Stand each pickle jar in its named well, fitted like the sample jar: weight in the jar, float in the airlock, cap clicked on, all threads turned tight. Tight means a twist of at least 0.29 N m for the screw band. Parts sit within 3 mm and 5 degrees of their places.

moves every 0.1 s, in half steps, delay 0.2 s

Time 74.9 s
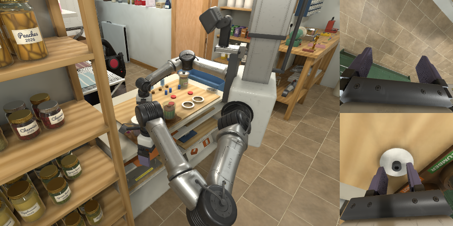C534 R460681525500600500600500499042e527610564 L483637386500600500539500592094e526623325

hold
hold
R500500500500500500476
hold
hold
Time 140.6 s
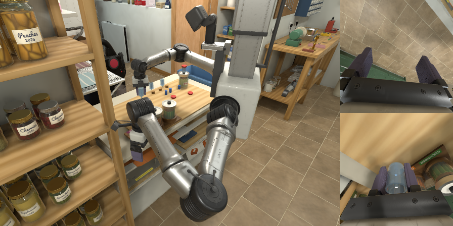C534 R455651527500600500597500524033e514601581 L475637392500600500533500595094e522623333

R506476386500474500500
R507478386500474500500e469484417
R507478384498474501500e472486414
R506478382498474501500e476486407
R506480386500474500500
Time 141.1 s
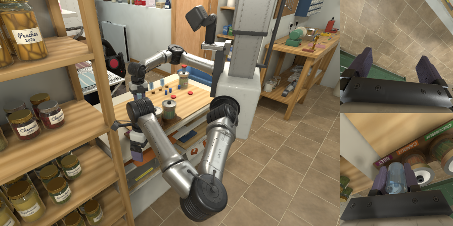C534 R457645497500600501588500547033e505598560 L475637392500600500533500595094e522623333

R505492404500478500500
R504504425500482500500
R503508459
hold
R498500501498500501500
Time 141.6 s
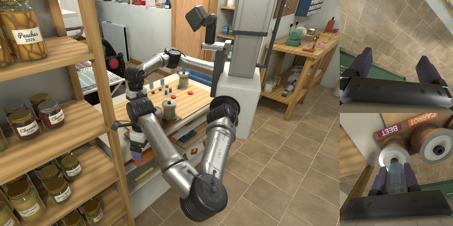C534 R458642472500600501577500563033e501597541 L475637392500600500533500595094e522623333

hold
hold
hold
R501514502
R501530502
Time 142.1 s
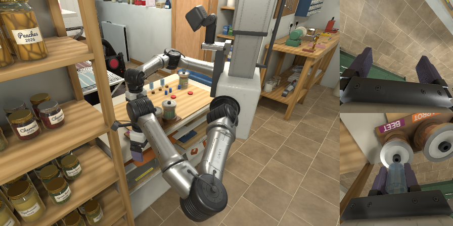C534 R458642471499600500577501563033e501598541 L475637392500600500533500595094e522623333

R500536500
R500530500
R500524500
R500522500
R500514500
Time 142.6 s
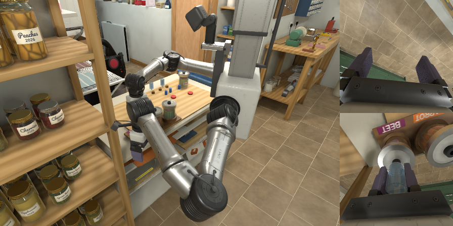C534 R458650472499600500577501563033e501601542 L475637392500600500533500595094e522623333

hold
hold
R500500500
hold
hold
hold
R500500500500500500515
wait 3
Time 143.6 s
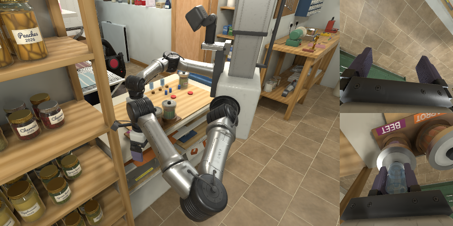C534 R458651472500600500577500563033e500602542 L475637392500600500533500595094e522623333

hold
hold
R500486500
R500452500
R501416502500500500506
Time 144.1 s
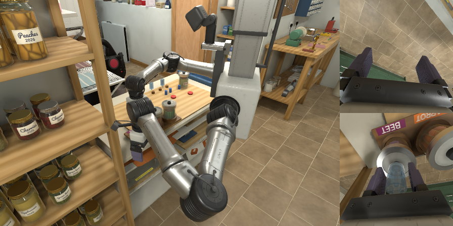C534 R458650472500600500577500563048e500602542 L475637392500600500533500595094e522623333

R501396511
R502404532
R502442570
R504480600
R502508616
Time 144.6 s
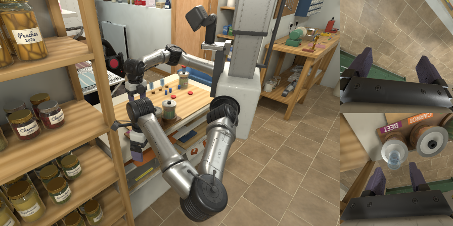C534 R458629478499600500577501563054e504591546 L475637392500600500533500595094e522623333

R504518615
R504526615
R503526614
R503528614e536518585
R503528614e541514580
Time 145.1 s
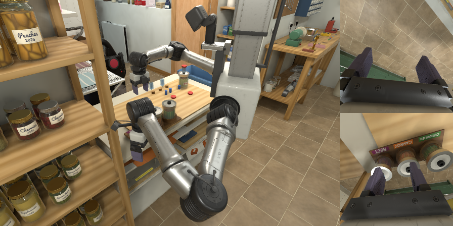C534 R459633508499600500577501564054e511595572 L475637392500600500533500595094e522623333

R504528615
R503528614
R503528614
R503528614
R504528615
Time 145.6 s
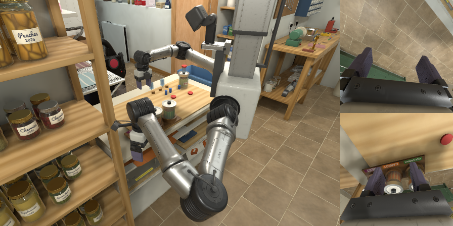C534 R460641538500600500577501564054e522600592 L475637392500600500533500595094e522623333

R503528614
R503528614
R503526614e540514538
R503528614e541512536
R503526614
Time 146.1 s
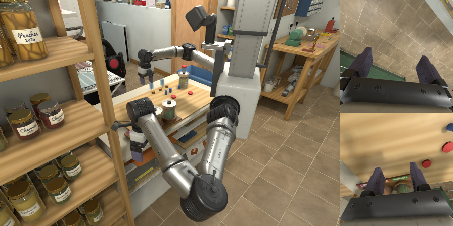C534 R461648567500600499577500564054e534606605 L475637392500600500533500595094e522623333

R503528614
R503528614
R503528614
R504528615
R503528614
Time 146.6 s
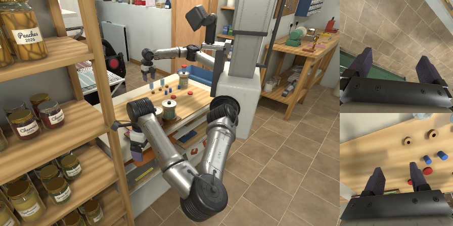C534 R462655597500600499577501563054e543611612 L475637392500600500533500595094e522623333

R504534600
R501548572
R501552539
R501534515
hold
